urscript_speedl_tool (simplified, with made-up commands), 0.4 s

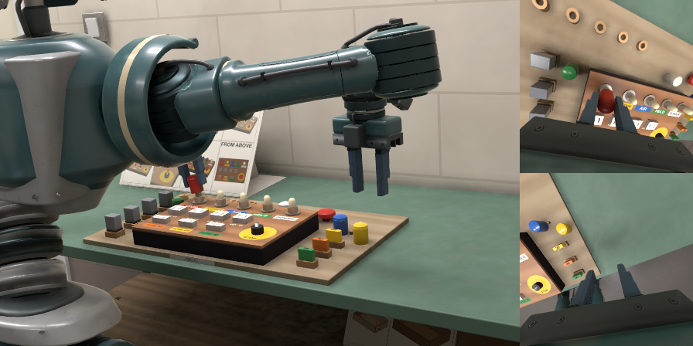R 155 369 1235, 0 100 -1, 73 -1 -68, 40. L -181 427 1592, 17 98 -10, 86 -20 -47, 28. Base. Camera 530, -2 26 97, 100 9 0

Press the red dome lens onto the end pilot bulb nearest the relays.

right: speedl(in_tool([0.000, 0.000, 0.000, 0.00, 0.00, 0.00]), a=5)
right: rq_move(163)
left: speedl(in_tool([0.000, -0.004, 0.020, 0.00, 0.00, 0.00]), a=5)
left: rq_move(208)
set_base([0.000, 0.000, 0.000])
